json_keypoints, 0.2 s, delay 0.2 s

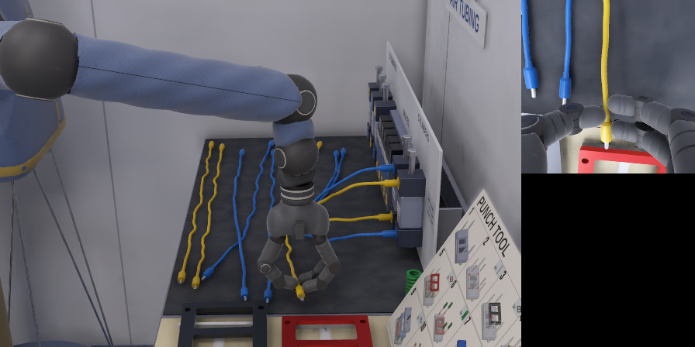R 771 -524 34, 1 -4 -100, 100 8 1, 3, tips 0 -14 159, 15 8 161, -15 14 160. Base. Camera 774 -1792 821, -5 91 -40, 100 4 -3
{"arm": {"points": [769.4, -519.0, 154.0, 759.0, -524.7, 34.0, 782.2, -522.9, 34.2], "thumb": [0.0, -14.3, 159.4], "index": [15.2, 8.5, 160.9], "middle": [-15.2, 14.3, 160.0]}, "base": [0.0, 0.0, 0.000]}

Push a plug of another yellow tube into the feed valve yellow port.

{"arm": {"points": [770.4, -518.4, 161.6, 760.9, -524.0, 41.7, 781.4, -522.4, 41.8], "thumb": [0.0, -8.4, 156.6], "index": [15.2, 5.6, 158.8], "middle": [-15.2, 11.2, 159.0]}}
